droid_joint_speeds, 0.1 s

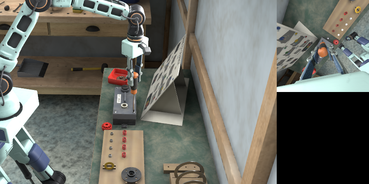R joints -38 28 -21 81 10 73 45, 522 216 243, 0 0 -100, -48 -88 0, 32. Torso joints 367. Base. Camera 799 -1054 1051, -16 81 -56, 98 22 3

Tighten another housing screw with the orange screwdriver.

[0.06, -0.02, 0.08, -0.10, -0.04, 0.11, -0.31, 0.84, 0.000, 0.000, 0.000, 0.00]
